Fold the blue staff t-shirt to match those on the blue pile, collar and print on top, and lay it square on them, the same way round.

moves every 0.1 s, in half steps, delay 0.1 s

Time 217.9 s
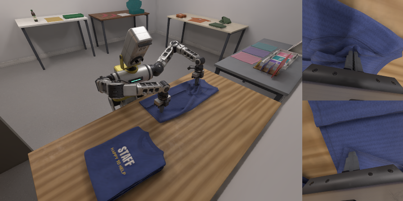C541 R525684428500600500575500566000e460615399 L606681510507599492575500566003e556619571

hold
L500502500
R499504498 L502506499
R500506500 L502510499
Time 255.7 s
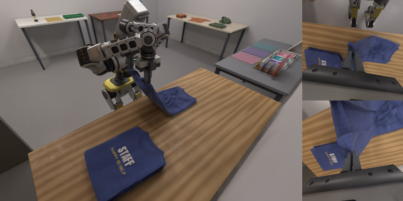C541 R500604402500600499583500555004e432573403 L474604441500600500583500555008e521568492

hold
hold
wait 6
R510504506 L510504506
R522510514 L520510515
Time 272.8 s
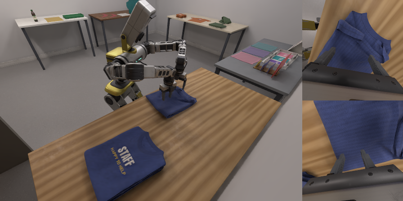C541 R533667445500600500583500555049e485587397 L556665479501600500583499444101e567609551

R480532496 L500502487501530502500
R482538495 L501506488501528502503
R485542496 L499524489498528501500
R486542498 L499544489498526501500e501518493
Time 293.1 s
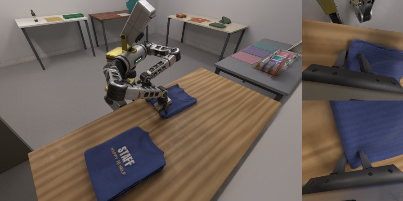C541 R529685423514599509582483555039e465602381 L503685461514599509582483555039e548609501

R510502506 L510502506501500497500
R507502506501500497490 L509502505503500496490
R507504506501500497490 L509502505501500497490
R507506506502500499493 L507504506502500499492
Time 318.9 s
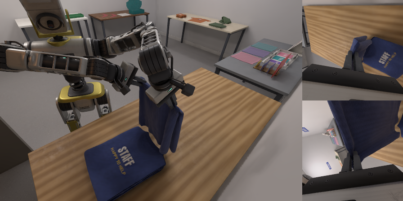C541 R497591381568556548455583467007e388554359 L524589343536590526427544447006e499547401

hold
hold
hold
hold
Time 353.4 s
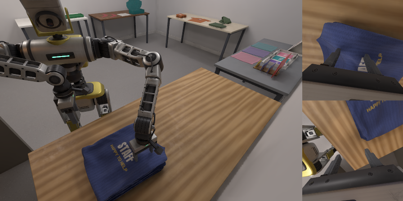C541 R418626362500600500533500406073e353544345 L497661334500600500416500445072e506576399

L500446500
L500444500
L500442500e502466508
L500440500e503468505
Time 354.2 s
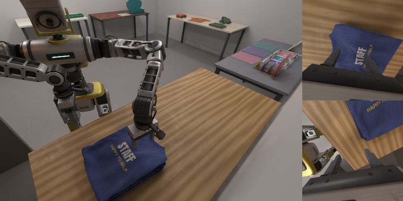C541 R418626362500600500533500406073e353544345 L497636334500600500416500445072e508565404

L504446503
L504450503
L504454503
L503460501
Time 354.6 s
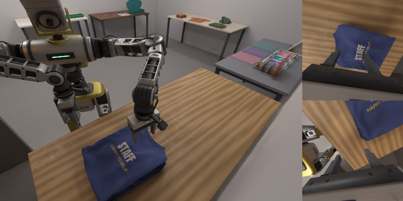C541 R418626362500600500533500406073e353544345 L498625335500600500416500445072e509561406

L503478501
L500492500
L500500500
hold
hold
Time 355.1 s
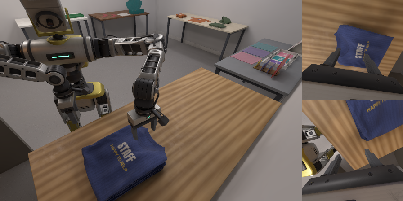C541 R418626362500600500533500406073e353544345 L498621335500600500416500445072e509559407

hold
L500502500
L500506500
hold
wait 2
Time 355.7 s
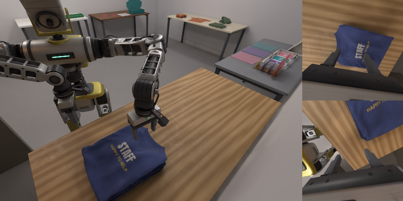C541 R418626362500600500533500406073e353544345 L498622335500600500416500445072e509559406

B498500500
B489500500
B474500500
B459500500
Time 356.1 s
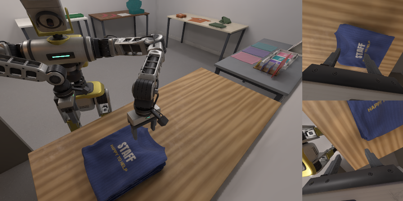C541 R418626364500600501533500406073e353544346 L498622337500600500416500445072e508559408

B449500499
B447500499
B453500499
B466500500
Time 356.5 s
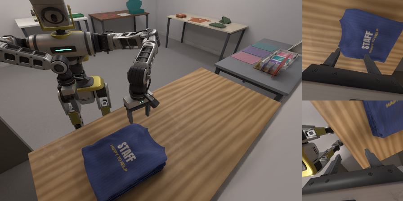C541 R411626385500600500533500405073e347544365 L491621358500600500416500445072e503559426

B483500500
hold
hold
hold
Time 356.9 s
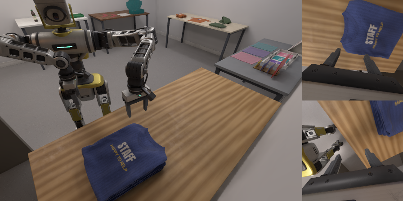C541 R409626391500600500533500405073e344544374 L489622364500600500416500445072e500559436

hold
hold
hold
hold
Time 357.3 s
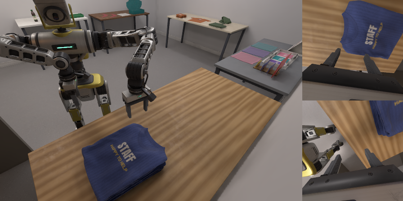C541 R409626390500600500533500405073e345544373 L490621364500600500416500445072e500559435

hold
hold
hold
hold
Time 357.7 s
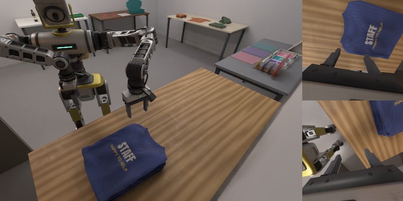C541 R409626391500600500533500405073e345544374 L490622364500600500416500445072e500559435

hold
hold
hold
hold
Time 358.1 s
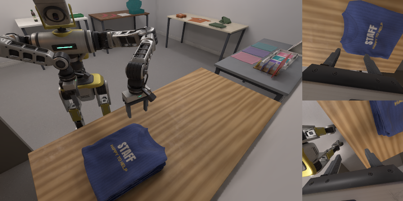C541 R409626391500600500533500405073e345544374 L490622364500600500416500445072e500559435

done
